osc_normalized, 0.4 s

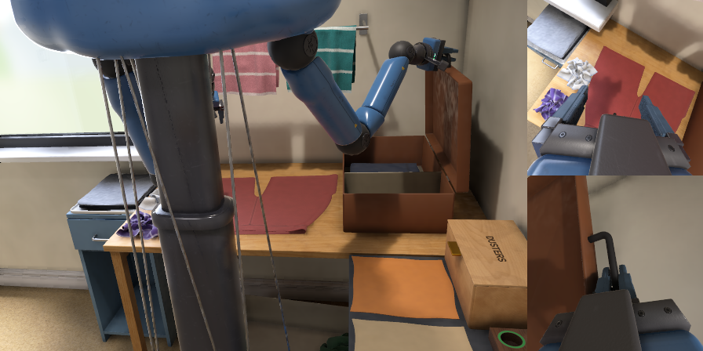R 607 -669 1268, 62 -77 -15, -1 -19 98, 16. L 490 144 1106, 57 21 -80, 34 -94 0, 94. Base. Camera -977 -334 1516, 91 18 -38, 16 -98 -8

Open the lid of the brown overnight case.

[0.001, -0.035, -0.023, 0.005, 0.012, -0.001, 0.69, 0.000, 0.000, 0.000, 0.000, 0.000, 0.000, -1.00, 0.000, 0.000, 0.000]
